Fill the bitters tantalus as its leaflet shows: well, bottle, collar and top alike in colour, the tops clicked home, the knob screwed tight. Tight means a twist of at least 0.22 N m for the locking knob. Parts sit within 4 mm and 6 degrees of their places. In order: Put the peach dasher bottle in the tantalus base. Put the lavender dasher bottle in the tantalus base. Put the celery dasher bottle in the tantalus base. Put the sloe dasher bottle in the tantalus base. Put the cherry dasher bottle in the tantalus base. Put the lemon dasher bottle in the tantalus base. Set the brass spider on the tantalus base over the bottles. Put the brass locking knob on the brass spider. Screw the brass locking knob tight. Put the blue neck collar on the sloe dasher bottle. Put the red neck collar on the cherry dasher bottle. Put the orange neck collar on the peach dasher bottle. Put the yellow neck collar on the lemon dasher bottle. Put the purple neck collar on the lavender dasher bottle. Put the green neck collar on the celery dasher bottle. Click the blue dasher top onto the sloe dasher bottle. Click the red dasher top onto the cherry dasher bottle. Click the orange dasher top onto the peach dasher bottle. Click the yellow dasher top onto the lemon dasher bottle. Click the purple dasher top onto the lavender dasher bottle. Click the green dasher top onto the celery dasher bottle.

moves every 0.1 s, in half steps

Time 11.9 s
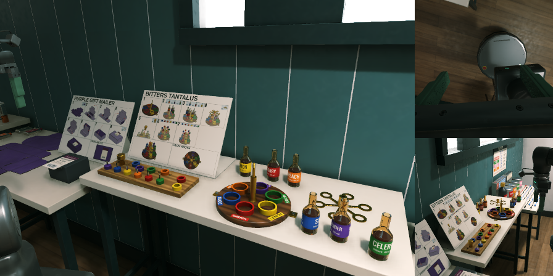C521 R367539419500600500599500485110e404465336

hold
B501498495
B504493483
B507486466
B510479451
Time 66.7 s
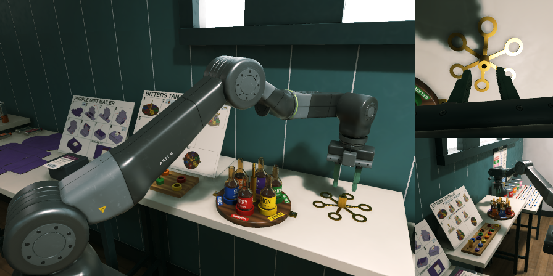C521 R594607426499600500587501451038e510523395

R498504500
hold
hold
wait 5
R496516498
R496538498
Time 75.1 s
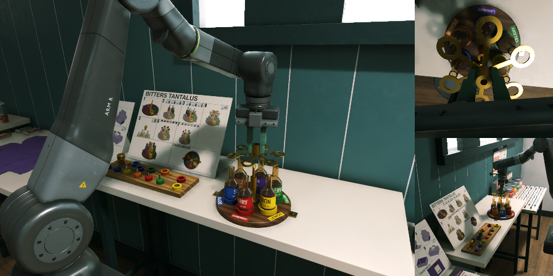C521 R530580431500600500595500470021e463478383

R488514501
hold
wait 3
R498498498
R500498498
R500498498
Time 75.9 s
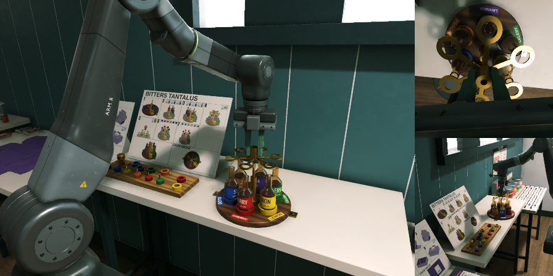C521 R529581431501600500596500471021e463478383

hold
hold
R498510498
R498524498
R498526498
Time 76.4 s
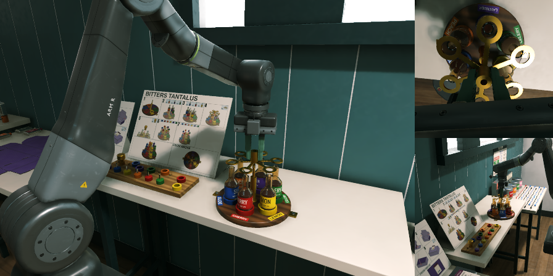C521 R529585431500600500596500471021e464479384

R498522500
R496520498
R496520498
R498520498
R498524500
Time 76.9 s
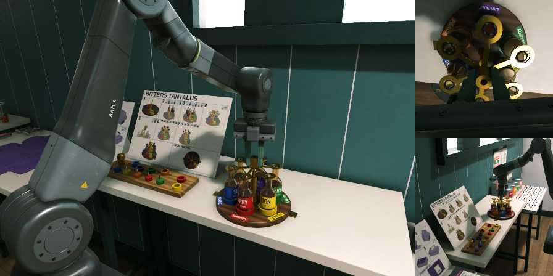C521 R529589431501600501596499471022e465480386

R498534500
R498544500
R498550500
R504502504500500500500
hold
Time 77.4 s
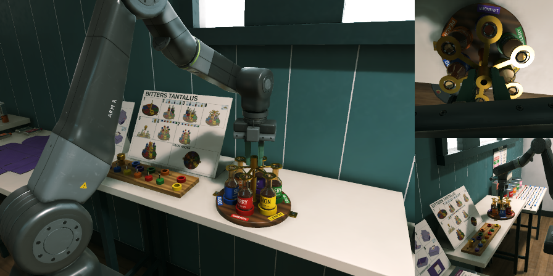C521 R530589431501600501596499471022e465480386

hold
hold
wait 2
R500500500
R498498498
hold
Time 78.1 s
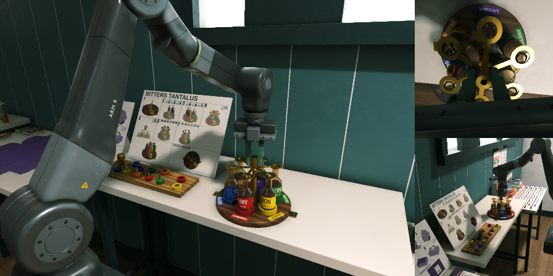C521 R530589431501600501596499471022e465480386

R498496498
R496494498
R496492498
hold
hold
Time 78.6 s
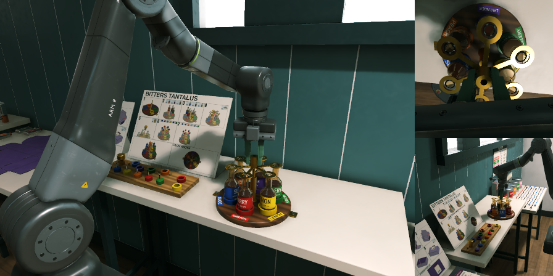C521 R529588431501600501596499471022e465479385

hold
R498502498
R498504498
R498506498
R498506498
R498510498
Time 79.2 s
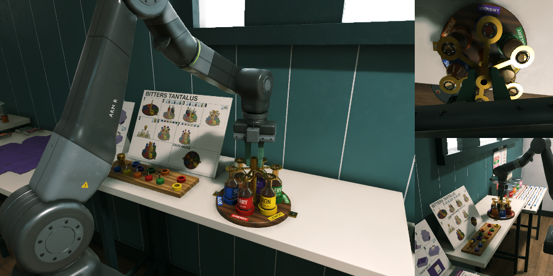C521 R529590431501600501596499471022e465480386

R498514500
R498518500
R498518498
R498516498
R498512500
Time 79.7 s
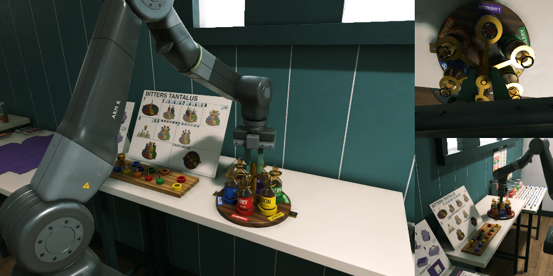C521 R529595431501600501596499471022e467481387

R498508500
R498504498
R498502498
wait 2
R498500500500500500514
R498496500
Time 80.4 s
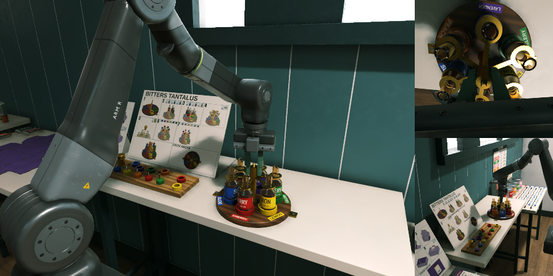C521 R529596431501600501596499471022e468482388

R498476500
R494452502
R475432512500494500500
R454428527500486500510
R433448542500476500500
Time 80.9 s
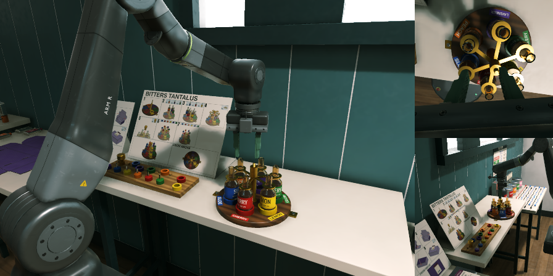C521 R523582435501600502597499478046e461478384

R419476549500468500500
R408496550500464502500
R406504550500464502500
R406506550500464500500
R406508550500466500500
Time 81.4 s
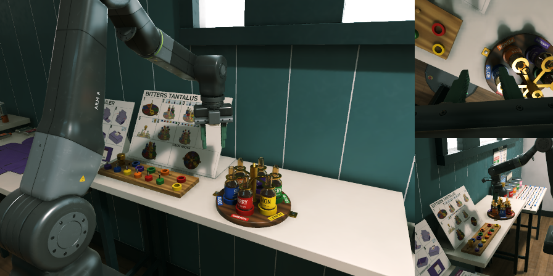C521 R498582449501600501599499511046e450475386

R406510550500466500500
R406512550500466500500
R406512550500466502500
R406510550502466502500
R408510550502466500500
